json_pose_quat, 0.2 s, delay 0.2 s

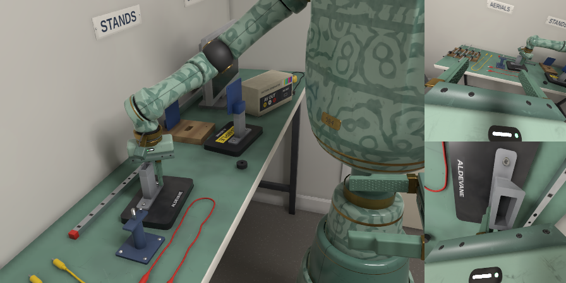R 497 -235 35, 0 0 -100, 97 -25 0, 10. L 343 292 257, 74 -67 -12, -67 -74 -2, 110. Base. Camera 645 570 567, -32 -82 -47, -92 39 -7
{"right": {"position": [0.497, -0.235, 0.035], "rotation": [0.001, -0.790, -0.613, 0.000], "gripper": 0.010}, "left": {"position": [0.343, 0.292, 0.257], "rotation": [0.232, 0.696, -0.275, 0.621], "gripper": 0.110}, "base": [0.000, 0.000, 0.000]}

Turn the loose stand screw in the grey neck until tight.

{"right": {"position": [0.497, -0.233, 0.036], "rotation": [0.001, -0.978, -0.210, 0.000], "gripper": 0.000}}
